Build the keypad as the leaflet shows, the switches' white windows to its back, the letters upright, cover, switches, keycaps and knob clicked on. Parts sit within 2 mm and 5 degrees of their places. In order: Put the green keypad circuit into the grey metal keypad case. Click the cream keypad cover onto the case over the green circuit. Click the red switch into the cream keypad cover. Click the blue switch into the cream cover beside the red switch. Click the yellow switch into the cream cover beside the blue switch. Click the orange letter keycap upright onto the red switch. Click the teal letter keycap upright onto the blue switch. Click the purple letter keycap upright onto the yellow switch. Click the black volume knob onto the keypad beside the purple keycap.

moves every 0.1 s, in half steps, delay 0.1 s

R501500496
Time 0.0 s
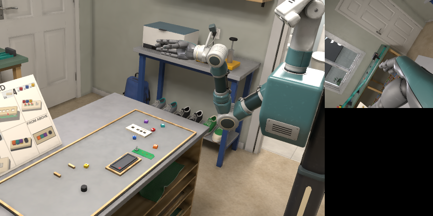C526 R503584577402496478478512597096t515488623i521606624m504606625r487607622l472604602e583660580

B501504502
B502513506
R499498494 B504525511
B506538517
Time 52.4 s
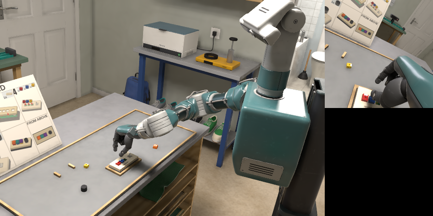C526 R468666507467594505434473570011t515528624i515565627m506544573r490540564l479539558e545639556

R449496489476558520500t500496500m500500501
R467498492484538509500
R477498494487528501500
R476500488487526501500e465488473
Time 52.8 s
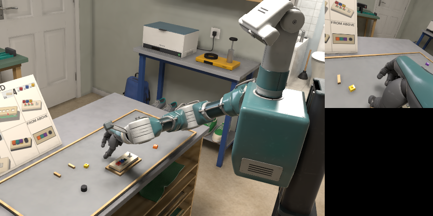C526 R457665505455589506472480594026t515518624i515575626m506544574r490540566l478539559e535646542

R476500488487524501500e442424506
R476498496487526501500e442408513
R466498500483538493500e438412488
R451502493477554481500e427420451
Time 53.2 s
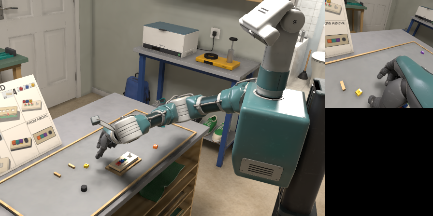C526 R451665503455589505491490599026t515519624i515575626m506544574r490540566l478539559e525635541

R448504488476554471500e428424435
R459508489483540464500e440440429
R475514495491524457500e456452430
R488520499494510452500e461462427
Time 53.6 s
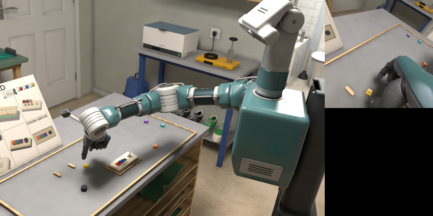C526 R441667502479598504528502596026t515519624i515575626m506544574r490540566l478539559e508618524

R496516499496502463500e476472444
Re488488472
hold
hold
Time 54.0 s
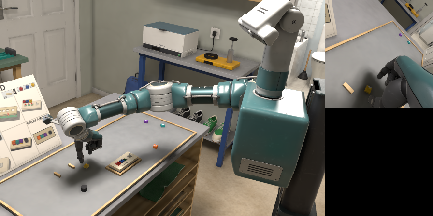C526 R441670502500600502531498595026t515519624i515575626m506544574r490540566l478539559e505614517

R503500499500500500500
R501500498
R501500498t500505500i500495500
R501508498t500506500i500493500
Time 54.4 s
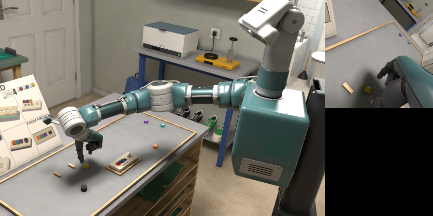C526 R441670502500600502531498595026t515519624i515575626m506544574r490540566l478539559e505614517

R502516501500498500500t500506500e498500496
R502524501t500505500i500493500e499496497
R502528501t500504500i500493500
R503526499t500504500i500493500
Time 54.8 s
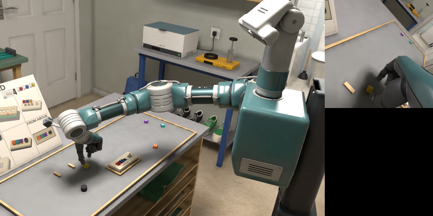C526 R441674503500600502530498595014t515526624i515567626m506544574r490540566l478539559e505614517

R504524498t500505500i501493500
R504518498t500505500i501493500
R501510498t500505500i501493500
Rt500505500i501493500
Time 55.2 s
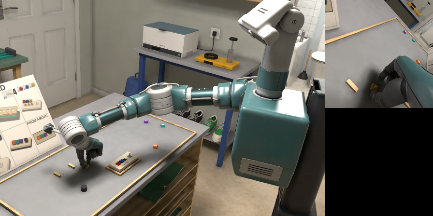C526 R441679502500600502530498595006t515531625i516559626m506544574r490540566l478539559e505617516

R501502498t500503499i500495498
Rt501507498i501492497m500500497r500501498l501500498
Rr500500497
Rt501507498m500500497r500500497l501501497
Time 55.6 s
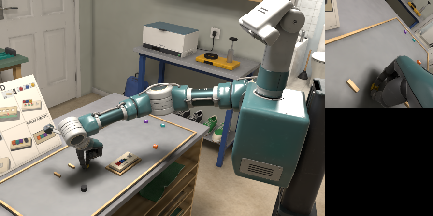C526 R441679503500600502530498595003t515532625i516557626m506544572r490540564l479539558e505617516

Rt501506498m500500497r500500497
Rm500500497r500500497l500500498
Rm500500497r500500497l500500498
hold
Rm500500497r500501498l500501498
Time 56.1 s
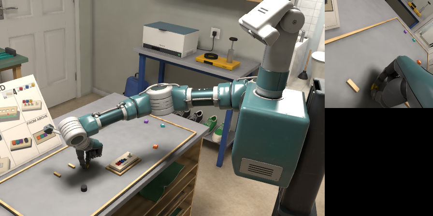C526 R441679503500600502530498595004t515532624i516557626m506544568r490540560l479540554e505617516

R502498497
R502492497
R501484498r500501499
R501468498
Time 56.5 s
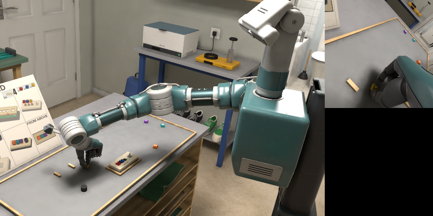C526 R441679502500600502530498596004t515532624i516556626m506544565r490541559l478541553e505617516

R504458501500496500500
R515458503500486500500e503470531
R528466505500472500500e510456553
R545478512500450500500e523446579
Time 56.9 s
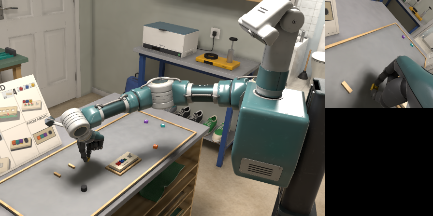C526 R444670503499600502519498598004t515532624i516556626m506544565r490542558l478541553e506609524

R563490517500432500500e539454598
R576496521501420498500e557460608
R581500520499412497500e569468607
R582498518498410499500
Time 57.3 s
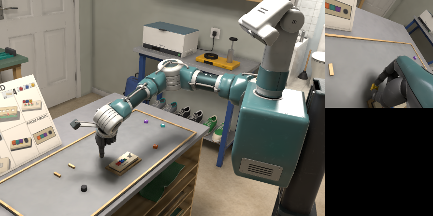C526 R458669508499600503463497593004t515532624i516556626m506544565r490542558l478541553e518600547

R581498517498414499500
R567498512500428500500
R550502508500446500500
R531512504500466500500
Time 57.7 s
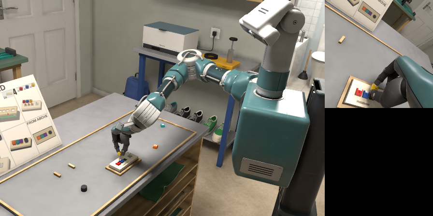C526 R473669511498600502421497561004t515532624i516556626m506544565r490542558l478541553e535597563

R516520501500482500500
R507520500
R502514497
R501508498
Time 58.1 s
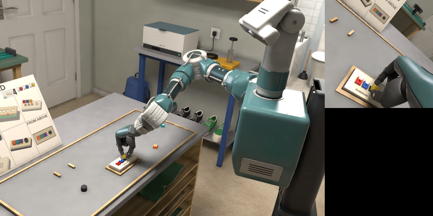C526 R475672512497600502416497554004t515532624i516556626m506544565r490542558l478541553e538599565

hold
R501500498500500500500
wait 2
R501500498502502501500
hold
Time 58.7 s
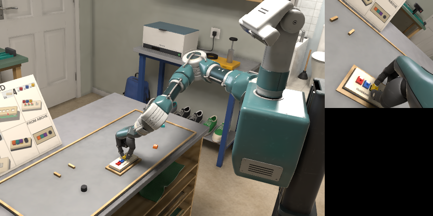C526 R475673512498600502416497554004t515532624i516556626m506544565r490542558l478541553e538600565

R501502496502502501500
R501502496
R501504498
R501504498
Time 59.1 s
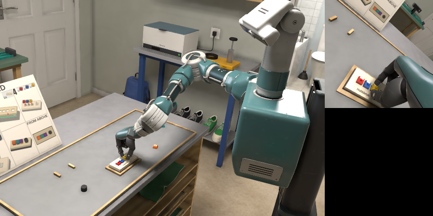C526 R475674512497600503417496555004t515532624i516556626m506544565r490542558l478541553e537600565

R501504498
hold
R502502497
hold
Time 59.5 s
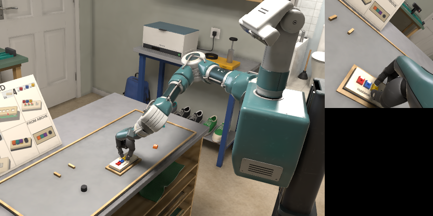C526 R474675512497600503417496555004t515532624i516556626m506544565r490542558l478541553e537601565

hold
hold
R501500498t501503499i501497499
Rt500499500i500501500
hold
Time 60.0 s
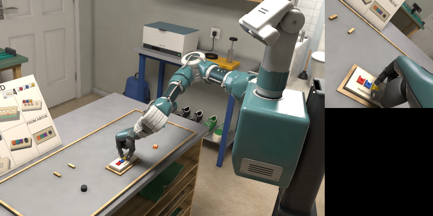C526 R475675512497600503417496555005t515531624i516557626m506544565r490542558l478541553e537601565

R501496498t500499500i500502500
R501494498t500498500i500502500
R502490497t500496500i499503500
R503488495498500499500t500495500i499508500m500499503r500500502l500499502
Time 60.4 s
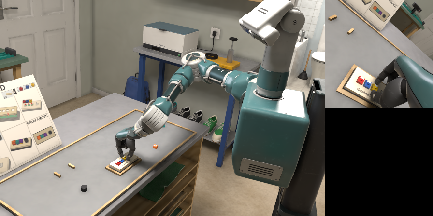C526 R475674512497600503417496555007t515529624i516559626m506544565r490542558l478541553e537601565

R503488495t500498500i499506499m500498504r500500504l501498503
R502492497498500499500t500501500m500498504r500499503l501498503
Rt500503500m500499504l501499503
Rt500502500m500500502r500500502l500500502
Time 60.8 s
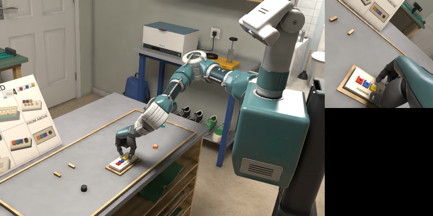C526 R475673512498600501417498555011t515528624i515565625m506542571r490541562l479538557e538600565

Rm500500502r500500502
Rt500503500i500498500m500502503r500499504l500501503
Rt500505500i500496500
hold
R502500497t500504500i500496500
